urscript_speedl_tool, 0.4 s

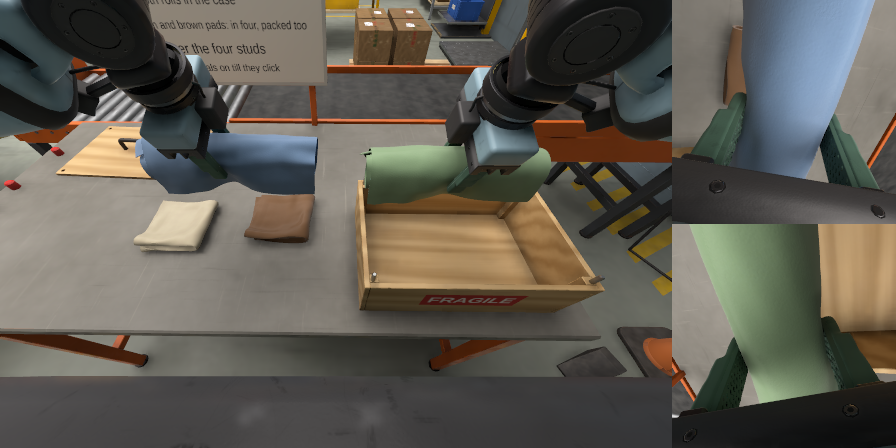R 180 241 291, 1 94 33, -1 33 -94, 57. L -182 236 317, 0 94 35, 1 -35 94, 56. Base. Head 0 53. Camera 481, 0 80 60, 100 0 0

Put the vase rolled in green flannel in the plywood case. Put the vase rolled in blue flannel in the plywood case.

speedl(in_tool([0.000, 0.000, 0.000, 0.00, 0.00, 0.00]), a=5) # right
rq_move(137) # right
speedl(in_tool([0.000, 0.000, 0.000, 0.00, 0.00, 0.00]), a=5) # left
rq_move(137) # left
set_base([0.002, -0.045, 0.000])
set_head([0.00, 0.00])
